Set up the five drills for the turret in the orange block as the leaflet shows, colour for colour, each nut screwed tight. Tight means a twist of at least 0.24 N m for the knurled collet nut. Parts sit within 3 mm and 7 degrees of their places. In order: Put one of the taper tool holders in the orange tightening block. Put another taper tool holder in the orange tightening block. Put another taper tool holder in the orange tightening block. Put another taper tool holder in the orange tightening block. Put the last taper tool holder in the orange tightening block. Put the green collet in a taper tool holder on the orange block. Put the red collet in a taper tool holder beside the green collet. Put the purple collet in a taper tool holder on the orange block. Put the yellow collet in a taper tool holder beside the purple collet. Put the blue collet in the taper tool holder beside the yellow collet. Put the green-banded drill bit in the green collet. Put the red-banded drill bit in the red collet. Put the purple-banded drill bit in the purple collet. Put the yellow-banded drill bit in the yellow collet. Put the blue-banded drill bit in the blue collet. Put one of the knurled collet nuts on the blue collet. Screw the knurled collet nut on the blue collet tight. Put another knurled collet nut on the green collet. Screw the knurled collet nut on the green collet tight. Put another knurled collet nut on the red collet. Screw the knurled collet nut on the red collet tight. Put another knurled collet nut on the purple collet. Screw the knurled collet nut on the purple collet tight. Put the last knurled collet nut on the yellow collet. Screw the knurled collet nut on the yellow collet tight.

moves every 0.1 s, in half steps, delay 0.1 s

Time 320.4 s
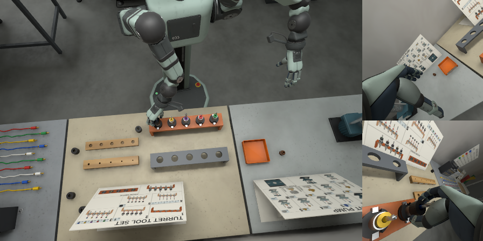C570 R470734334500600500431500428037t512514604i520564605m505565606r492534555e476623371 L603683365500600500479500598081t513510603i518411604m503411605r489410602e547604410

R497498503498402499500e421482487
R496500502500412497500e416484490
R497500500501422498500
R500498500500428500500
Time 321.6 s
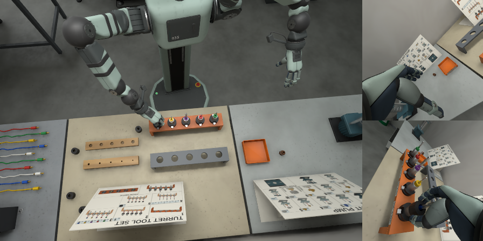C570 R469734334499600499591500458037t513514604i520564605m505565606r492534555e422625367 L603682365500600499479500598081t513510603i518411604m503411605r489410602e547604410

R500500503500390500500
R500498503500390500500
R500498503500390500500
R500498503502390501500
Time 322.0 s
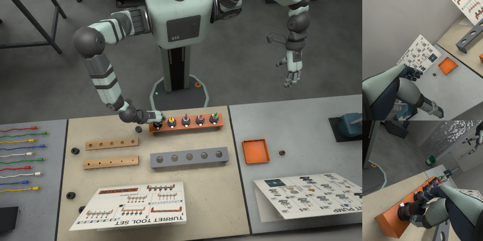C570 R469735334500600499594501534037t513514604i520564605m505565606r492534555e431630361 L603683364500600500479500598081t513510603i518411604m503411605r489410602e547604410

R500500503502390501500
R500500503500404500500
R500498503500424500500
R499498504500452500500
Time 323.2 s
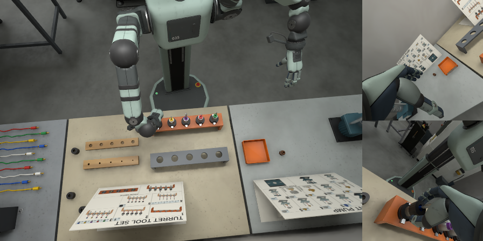C570 R469734334500600499524501597036t513515604i520563605m505564606r492534555e455635356 L603683365500600500479500598081t513510603i518411604m503411605r489410602e547604410

R499500502500512500500t500504500i500495500m500494500
R499500502500522500500t500499500i500494500m500499500
R499500502500540500500t501504499i499498499m500497498
R499498502499570502500t501511498i499496499m500495498r500500498
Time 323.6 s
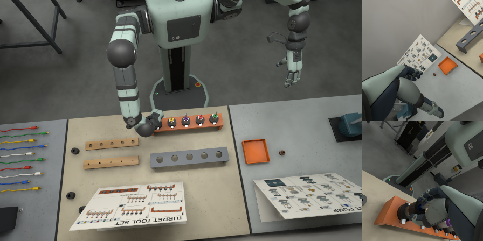C570 R469734334500600499533501594029t512517605i520558606m505559606r492534555e452635356 L603683365500600500479500598081t513510603i518411604m503411605r489410602e547604410

R499498502499594502500t502514498i499496499m500494498
R499498502498608499500t502512498i499495499r500500497
R500498503498612499500i499494499
R500498503500610500500t501511497i499493498m500493498r500500498e421480535
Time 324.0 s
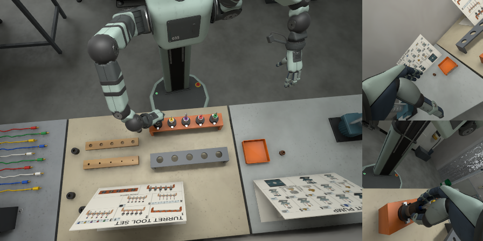C570 R469735334499600499582501557027t512519604i520559606m505559605r492534553e437631359 L603683364500600500479500598081t513510603i518411604m503411605r489410602e547604410

R500498503500610500500t501513497m500492498r500500498
R500498503498610499500t502514496i499492498m500491497r500500498
R500498503498610499500t503516496r500500498
R502498501500610500500i498492498r500501498
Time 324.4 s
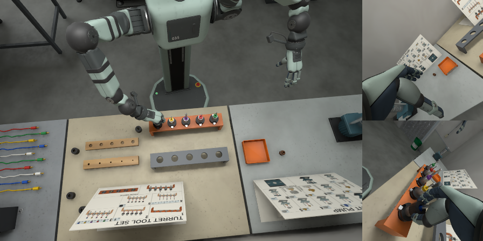C570 R469735334500600499598500481027t512519604i521558605m505559606r492534550e423627366 L603683365500600500479500598081t513510603i518411604m503411605r489410602e547604410

R502498501499610502500t503515496r500501498
R502498501499598502500e556478494
R500498503499586502500
R500500503500580500500r500501499e596484488
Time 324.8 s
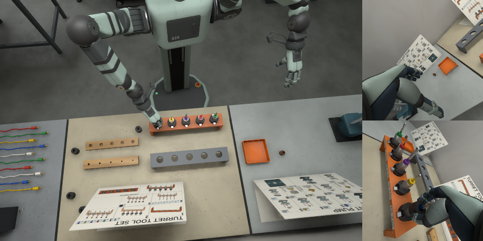C570 R469734334500600499558500419027t513520604i520559605m505559605r492535548e427622368 L603683365500600500479500598081t513510603i518411604m503411605r489410602e547604410

R500500503500578500500e597494487
R500498503500574500500e598504488
R502498501499576502500e617508494
R502498501499584502500
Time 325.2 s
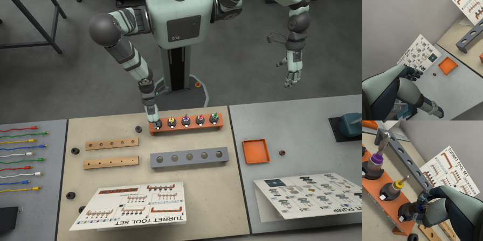C570 R469734334500600499507499400027t513520604i520559605m505559605r492536547e446620365 L603683364500600500479500598081t513510603i518411604m503411605r489410602e547604410

R502498501500592500500
R502500501500600500500
R500498500500606500500
R499498502500610500500
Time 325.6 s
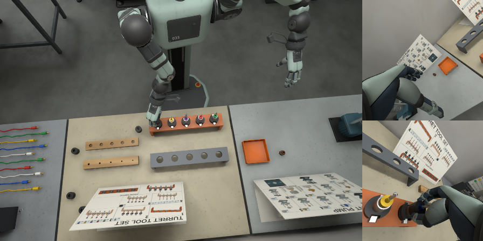C570 R470734334500600499446500416027t513520604i520559605m505559605r492536547e468623367 L604683365500600500479500598081t513510603i518411604m503411605r489410602e547604410

R500500500500612500500
R500500500500614500500
R499498502500612500500
R499498502501612498500
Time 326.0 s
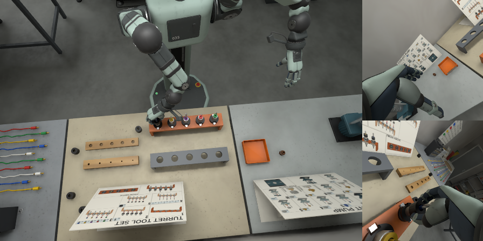C570 R470735334500600499402500479027t512520604i520558605m505559605r492536547e473630364 L604683365500600500479500598081t513510603i518411604m503411605r489410602e547604410

R499500502501612498500
R499498502500596500500
R499498502500574500500
R499498502500544500500
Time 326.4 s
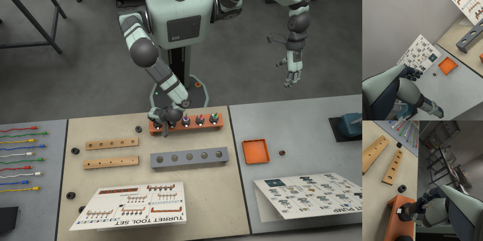C570 R469735334499600499415500553027t513519604i520559605m505559605r492536547e470638358 L603683364500600500479500598081t513510603i518411604m503411605r489410602e547604410

R500498503500518497500
hold
R499498502500500500500
hold
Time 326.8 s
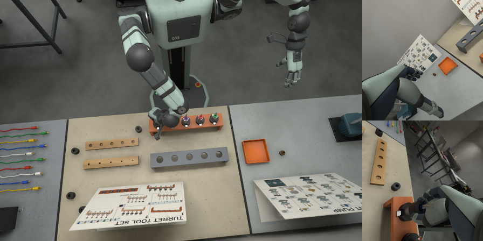C570 R469735334500600499428501569027t513519604i520559605m505559605r492536547e466640356 L603683365500600500479500598081t513510603i518411604m503411605r489410602e547604410

hold
R499498502500504500500t501513497i499493499m500493498
R499498502500508500500t500505499i500497499m500497499
R499498502500504500500t500499500i500500499m500500499
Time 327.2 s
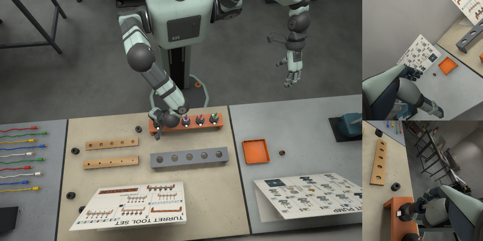C570 R469735334499600499428500569027t513520604i520559605m505559605r492536547e467641356 L603683365500600500479500598081t513510603i518411604m503411605r489410602e547604410

R500498503500494500500i500501500m500501500
R500498503500488500500t501499500
R500498503500482500500i499501500
R499500502498466499500t500498500i499502500m500502500
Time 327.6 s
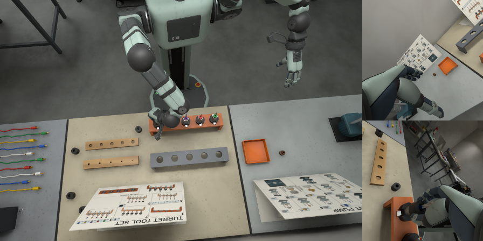C570 R469735334499600500427500568030t513518604i521561605m505561606r492536547e468641356 L603683365500600500479500598081t513510603i518411604m503411605r489410602e547604410

R499500502498446499500t500497500i500503500m500503500
R500498503500420500500m500503500
R499498504500402500500r500499502
R499498504500392500500r500499504
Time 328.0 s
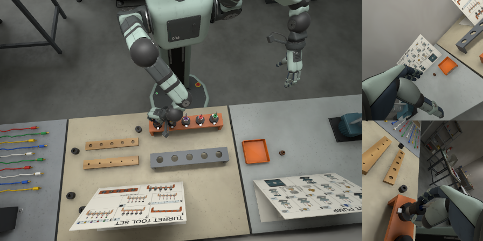C570 R470735333500600499407500536035t513516604i520563605m505564606r492536547e471636359 L603683364500600500479500598081t513510603i518411604m503411605r489410602e547604410

R500498503500392500500r500498505
R500498503500390500500m500499499r500499505
R499500502500392500500r500500504
R499500502500392500500r500500503
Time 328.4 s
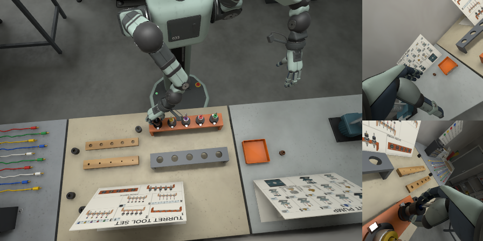C570 R470734334500600500408500460037t513515604i520564605m505564605r492534552e474627366 L604683365500600500479500598081t513510603i518411604m503411605r489410602e547604410

R499498502500394500500
R499498502500396497500
R497500503500402497500e422480492
R496500502498412499500e426480499
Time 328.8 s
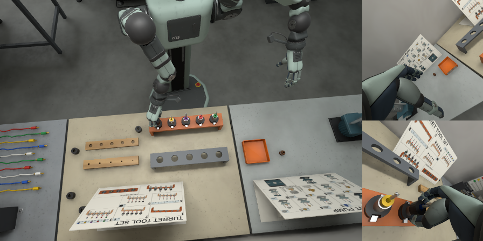C570 R470734334500600500462500407036t513515604i520564605m505564605r492534555e467622368 L604683365500600500479500598081t513510603i518411604m503411605r489410602e547604410

R497498503500422500500e423484499
R499496502500428500500
R500498500500428500500e369510491
R498500499498424499500
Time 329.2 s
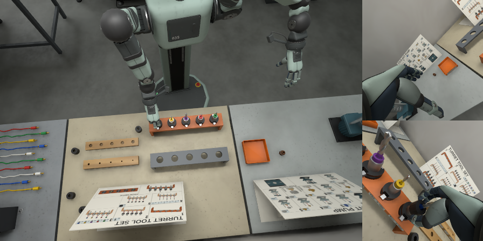C570 R470734334499600500519500402036t513515604i520564605m505564605r492534555e449618367 L604683365500600499479500598081t513510603i518411604m503411605r489410602e547604410

R499498502498422499500
R499498502500414500500
R500498503500400500500
R502498501500392500500
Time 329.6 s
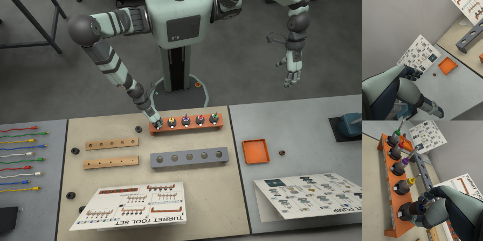C570 R469735334499600499568500427036t513515604i520564605m505564605r492534555e426623368 L603682365500600500479500598081t513510603i518411604m503411605r489410602e547604410

R500498500500390500500
R499500502500390500500
R499500502500390500500
R500500503502392501500
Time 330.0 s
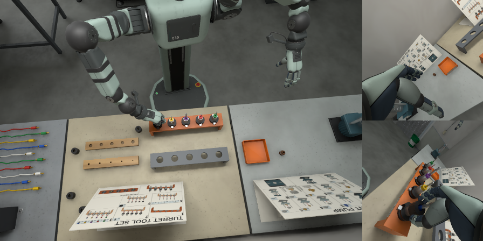C570 R469735334499600499600501496036t513515604i520564605m505564605r492534555e425627364 L603683365500600500479500598081t513510603i518411604m503411605r489410602e547604410

R500498503502392501500
R502498504502390501500
R500498503500390500500
R500500503500404500500
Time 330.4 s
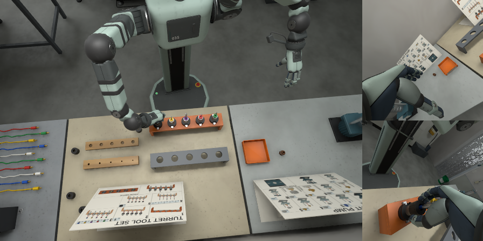C570 R469735334500600498574501568036t513515604i520564605m505564605r492534555e439632358 L603683364500600500479500598081t513510603i518411604m503411605r489410602e547604410

R500500503502424501500
R500498503502452501500
hold
R497500503500496500500
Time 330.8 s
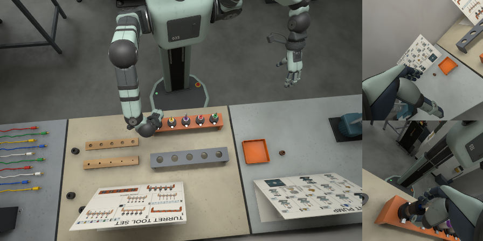C570 R469735334500600499525501597036t513515604i520564605m505564605r492534555e455636356 L604683365500600500479500598081t513510603i518411604m503411605r489410602e547604410

R497500503
Ri500499500
R500498503500502500500t500504500i500495500m500497500
R500498503500504500500t500505500m500496500
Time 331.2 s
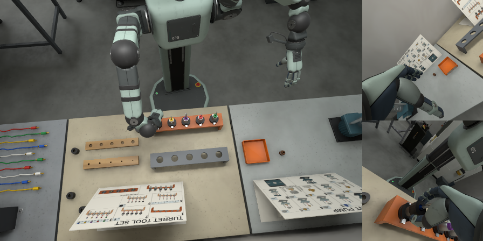C570 R469735334500600499523501597036t513515604i520564605m505564605r492534555e455636356 L603683365500600500479500598081t513510603i518411604m503411605r489410602e547604410

R500498503500506500500i500495500m500496500
R500498503500510500500t500499500i500499500m500496500
R499500502500520500500m500496500
R499500502498534499500t500505499i499497499m500499500
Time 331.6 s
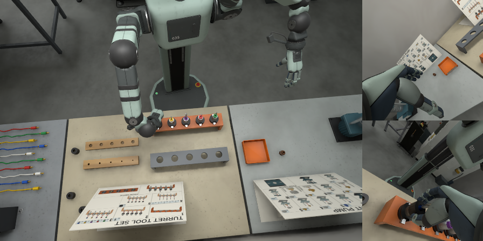C570 R469735334500600499528501596030t513517604i520560606m505560605r492534555e454636356 L603683365500600500479500598081t513510603i518411604m503411605r489410602e547604410

R499500502498560499500t501512498i499493499m500497499r500500498
R499498502500588500500t501513497m500496498
R497498503500606500500t502512498i499493499m500495498r500500497
R499498504500610500500m500494498
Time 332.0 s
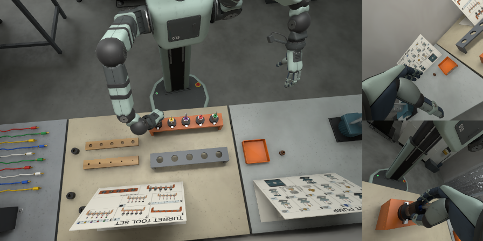C570 R469735334500600499564501577028t512519604i520559606m505559605r492534554e443633357 L603683364500600500479500598081t513510603i518411604m503411605r489410602e547604410

R502498504498612499500i499492498r500500498
R500498503500612500500t503513497i499491498m500493498r500500498
R500498503500610500500t503516497m500492498r500500498e446480535
R500498503499610502500t503517496i498491498r500500498
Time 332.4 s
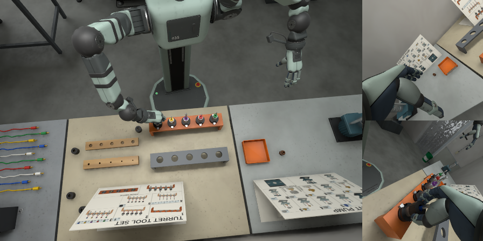C570 R469735334500600499600500507027t512519604i521558606m505559605r492534551e427628363 L603683365500600500479500598081t513510603i518411604m503411605r489410602e547604410

R500498503499610502500r500501498
R500500503499610502500m499492497r500501498
R502500501499600502500t504516496e544482496
R500498503499586502500
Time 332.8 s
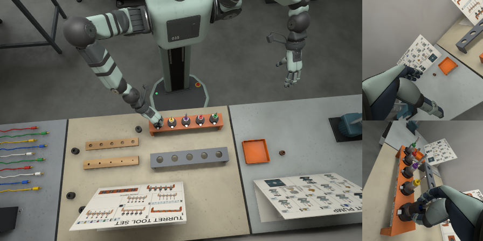C570 R469735334499600500575500434027t512519604i520558606m505559605r492535549e424624368 L603682365500600500479500598081t513510603i518411604m503411605r489410602e547604410

R500500503500576500500i499490497r500501499
R500500503500574500500
R500500503499572502500e623492496
R500500503499572502500e597508495
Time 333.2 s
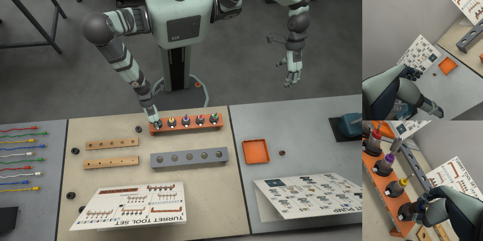C570 R469735334500600500526500404027t513519604i520558605m505559605r492535547e442619367 L603683364500600500479500598081t513510603i518411604m503411605r489410602e547604410

R502498501500580500500e584518492
R500498500500588500500
R502500501500598500500
R502498501499604502500e570526503
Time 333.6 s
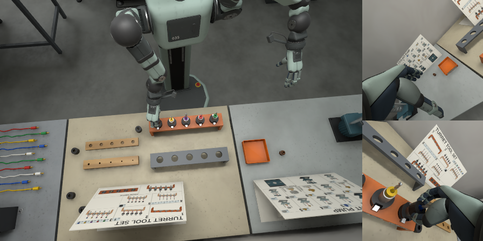C570 R470735334500600500471500404027t513519604i520558605m505559605r492536547e462622366 L603682364500600500479500598081t513510603i518411604m503411605r489410602e547604410

R502498501499610502500
R499500502500612500500
R499500502498614499500
R499500502498612499500
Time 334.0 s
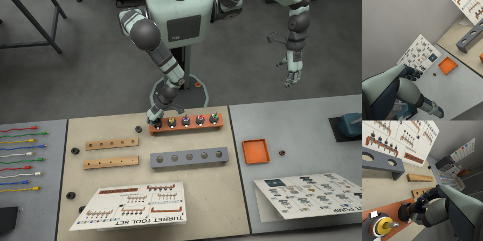C570 R470735334500600499413499451027t513519604i520558605m505559605r492536547e473627366 L604683365500600500479500598081t513510603i518411604m503411605r489410602e547604410

R499500502501612498500
R499500502501612498500
R499500502501604498500
R499498502500586500500
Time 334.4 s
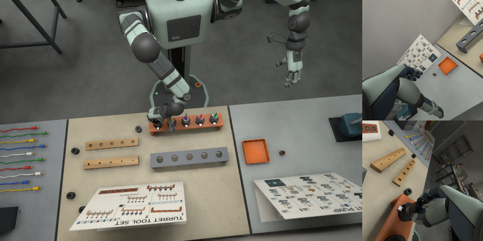C570 R469735334500600499404500529027t513519604i520558605m505559605r492536547e471636360 L603683365500600500479500598081t513510603i518411604m503411605r489410602e547604410

R499498502500562500500
R499500502500530500500
hold
hold
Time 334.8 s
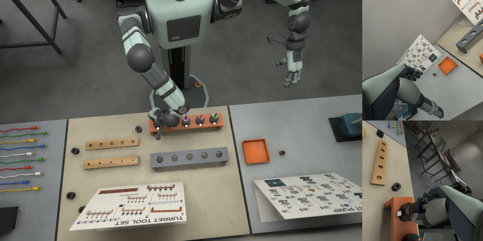C570 R469735334499600499427500569027t513519604i520558605m505559605r492536547e467641356 L603683365500600500479500598081t513510603i518411604m503411605r489410602e547604410

hold
hold
R500498503500506500500t502514496i499492498m500494498
R500498503500508500500t501506499i499497499m500497499
R499498502500502500500t500499500i499500500m499500500
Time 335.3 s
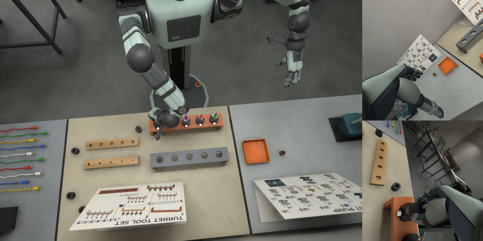C570 R469735334499600499428500570027t513519604i521558605m505559605r492536547e467641356 L603683365500600500479500598081t513510603i518411604m503411605r489410602e547604410

R499498502500494500500i500501500m500501500
R500498503500488500500t500499500
R500498503500482500500t500499500i500501500m500501500
R499500502500466500500t500498500i500502500m500502500
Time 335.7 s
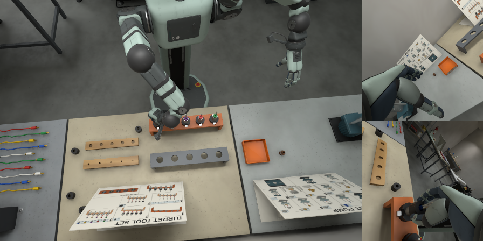C570 R469735334499600499427500568031t513517604i521560606m504561605r492536547e467641356 L603683365500600500479500598081t513510603i518411604m503411605r489410602e547604410

R499500502500446500500t500497500i500503500m500503500
R500498503500420500500
R500498503500402500500i500502500r500499503
R499498504501394498500m501500500r500499504
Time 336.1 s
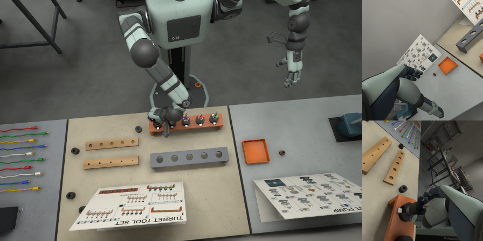C570 R469735333499600499407500536036t513515604i521563606m504564605r492536547e471637359 L603683364500600500479500598081t513510603i518411604m503411605r489410602e547604410

R499498504501392498500r500499505
R499498502500390500500r500499505
R499500502498392499500
R500500503498392499500i499500500r500500503
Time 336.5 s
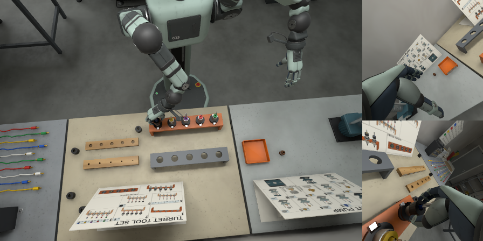C570 R470735334500600500409500460037t513514604i521564606m505564605r492534553e474628366 L604683365500600500479500598081t513510603i518411604m503411605r489410602e547604410

R499498502500394500500
R499498502500396500500
R497500503500402497500e425478495
R497500503500412497500e429480502
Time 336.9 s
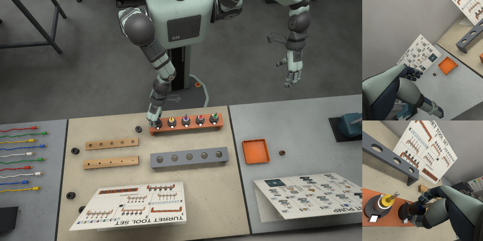C570 R470735334499600500463500407037t513514604i520564606m505564605r492534556e466622367 L604683365500600500479500598081t513510603i518411604m503411605r489410602e547604410

R497498500500422500500e422484501
R499496502500428500500e395496495
R499498502500428500500
R498498499498426499500
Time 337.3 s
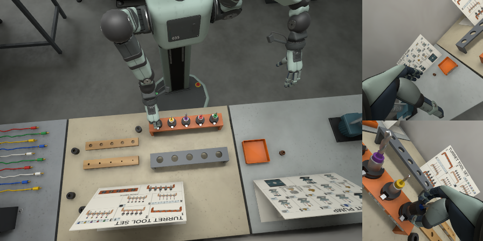C570 R470735334499600500519500402037t513514604i520564606m505564605r492534556e450619367 L604683365500600500479500598081t513510603i518411604m503411605r489410602e547604410

R498498499498424499500
R499498502500412500500
R500500503500400500500
R500498500500392500500
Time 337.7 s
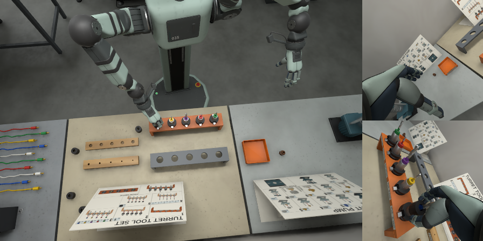C570 R469735334499600499568500426037t513514604i520564606m505564605r492534556e426623367 L603682365500600500479500598081t513510603i518411604m503411605r489410602e547604410

R499500502500390500500
R499500502500390500500
R500500503500388500500
R500498503500388500500
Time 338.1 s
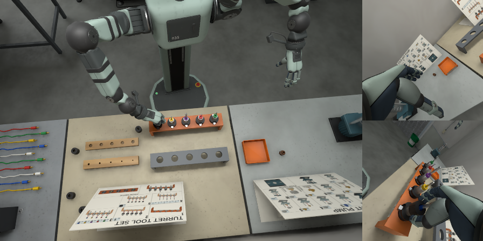C570 R469735334499600499600501495037t513514604i520564606m505564605r492534556e425628364 L603683365500600500479500598081t513510603i518411604m503411605r489410602e547604410

R500498503502390501500
R500498503502390501500
R500500503502394501500
R500500503502406501500
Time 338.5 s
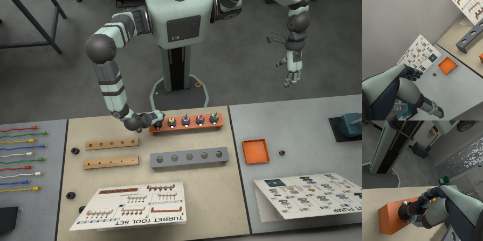C570 R469735334500600498573501568037t513514604i520564606m505564605r492534556e440633358 L603683364500600500479500598081t513510603i518411604m503411605r489410602e547604410

R500498503500422500500
R500498503500452500500
R499500504500480500500
R497500503
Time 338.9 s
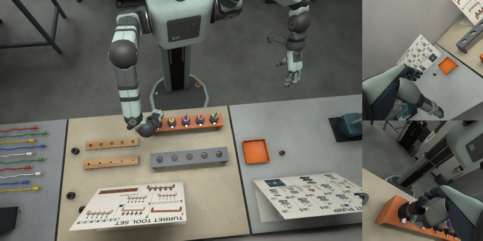C570 R469735334500600499526501597037t513514604i520564606m505564605r492534556e455636356 L604683365500600500479500598081t513510603i518411604m503411605r489410602e547604410

hold
hold
hold
hold
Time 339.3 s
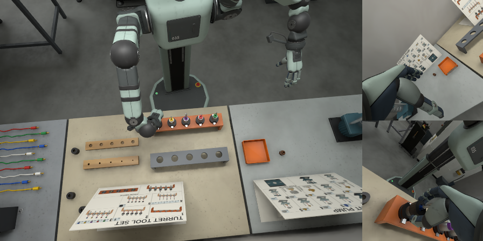C570 R469735334500600499524501597037t513514604i520564606m505564605r492534556e455636356 L603683365500600500479500598081t513510603i518411604m503411605r489410602e547604410

hold
hold
R499498502500502500500t500503500i500497500m500498500
R499498502500504500500t500505500i500495500m500495500
R499498502500506500500t500505500i500494500m500495500
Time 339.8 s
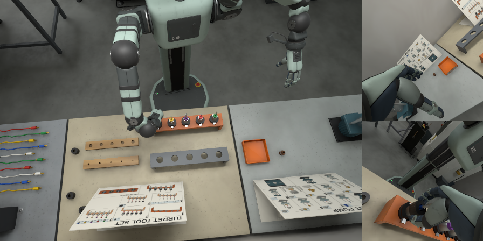C570 R469735334500600499524501597036t513515604i520564606m505563605r492534556e455636356 L603683365500600500479500598081t513510603i518411604m503411605r489410602e547604410

R500500503500510500500t500504500i500494500m500498500
R500500503500524500500t500501500i500498500
R499500502500540500500t501507499i500496499m500496499r500500499
R499500502500568500500t501512497i499494498m500494498r500500497
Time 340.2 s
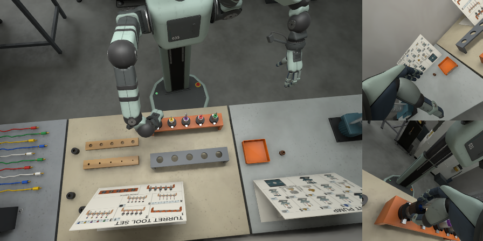C570 R469735334500600499533501594030t512518605i520559606m505561606r492534556e452636356 L603683365500600500479500598081t513510603i518411604m503411605r489410602e547604410

R499498502498592499500
R499498502498604499500m499494498
R500498503500608500500r500500498
R500498503500608500500t501511498m500493498r500500498
